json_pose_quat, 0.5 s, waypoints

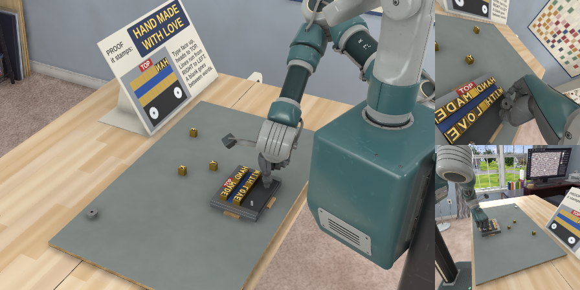R 378 -103 50, 2 -2 -100, 63 -78 3, 16, tips 14 25 124, 16 68 126, 6 44 71, -10 40 63, -21 39 56. Camera -283 707 885, 59 -57 -58, -70 -72 0
{"arm": {"position": [0.378, -0.103, 0.050], "rotation": [0.016, 0.943, 0.332, 0.007], "gripper": 0.016, "thumb": [0.014, 0.025, 0.124], "index": [0.016, 0.068, 0.126], "middle": [0.006, 0.044, 0.071], "ring": [-0.010, 0.040, 0.063], "little": [-0.021, 0.039, 0.056]}}

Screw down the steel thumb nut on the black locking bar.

{"arm": {"rotation": [0.016, 0.888, 0.459, 0.009], "gripper": 0.000, "thumb": [0.015, 0.033, 0.123], "index": [0.016, 0.060, 0.124], "middle": [0.006, 0.044, 0.073], "ring": [-0.010, 0.040, 0.065], "little": [-0.021, 0.039, 0.059]}}
